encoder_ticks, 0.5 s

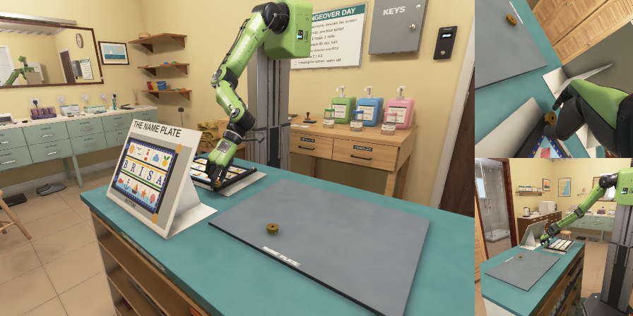R joints -5 41 70 -61 58, 338 -589 39, -27 -16 -95, 51 -86 0, 22, tips 16 21 124, 15 73 125, 6 43 74, -10 40 66. Torso joints 933. Base. Camera 1005 -930 367, -80 51 -32, 54 84 -3
1994,2514,2844,1349,2709,22,16,21,124,15,73,125,6,43,74,-10,40,66,933,0,0,2048

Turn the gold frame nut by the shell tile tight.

1995,2512,2842,1351,2709,20,15,26,124,15,69,125,6,44,74,-10,40,65,933,0,0,2048
